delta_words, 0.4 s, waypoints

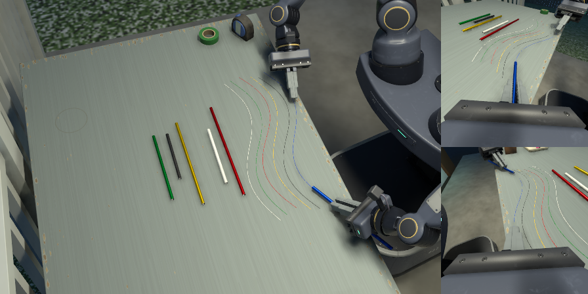R 187 1172 1055, 10 57 -81, -99 0 -12, 0. L 269 1176 698, -60 53 60, 71 0 70, 8. Camera 1196, -1 80 60, 100 2 0

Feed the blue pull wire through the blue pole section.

R right 1 down 10 away 1 tipaway 0 open 4 L left 8 up 2 away 10 tipnear 1 cw 2 tipright 1 close 2
